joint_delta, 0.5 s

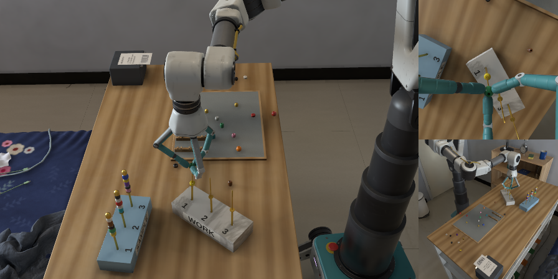R joints 70 15 -83 95 70 -92 -87, 550 58 936, 0 1 -100, -97 26 0, 11, tips 0 -11 167, 10 6 167, -10 5 167. Torso joints 460. Base. Camera 552 836 1729, -4 -75 -66, -100 9 -4

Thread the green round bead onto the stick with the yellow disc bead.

R490499492491489512496489t500502499i498498498m503498498
